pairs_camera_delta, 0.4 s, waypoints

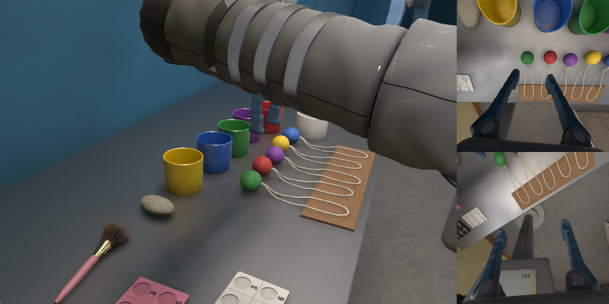R 300 -153 688, -5 91 42, 72 -26 64, 124. L 81 -66 840, -4 91 41, 55 -32 77, 61. Camera 455, 5 -91 -42

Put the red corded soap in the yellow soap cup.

R: position x=+0 y=+0 z=+0 rotation rx=-0.1 ry=+0.0 rz=+0.1 | L: position x=+6 y=+30 z=+84 rotation rx=+1.0 ry=-3.0 rz=-1.2 grip=-1
